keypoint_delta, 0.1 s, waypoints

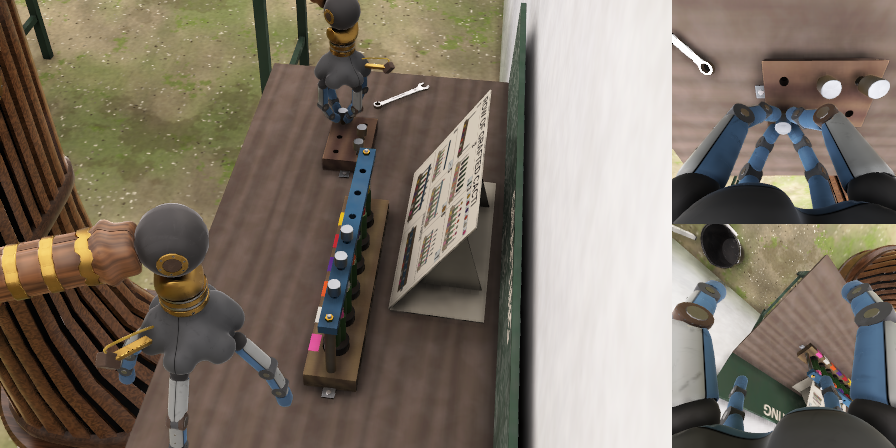R -195 948 645, 0 100 0, 17 0 99, 195, tips 0 -110 179, 109 0 179, 0 109 179, -109 0 179. L -5 1261 1648, 0 100 0, 57 0 -82, 19, tips 0 18 179, 19 0 179, 0 -21 179, -19 0 180. Base. Camera 1328, -1 71 71, 100 2 0

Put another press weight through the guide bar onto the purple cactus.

R499500500501499500501499500 L500500500492500512508500489t500494497i491500496m500510495r511500494 B500500500
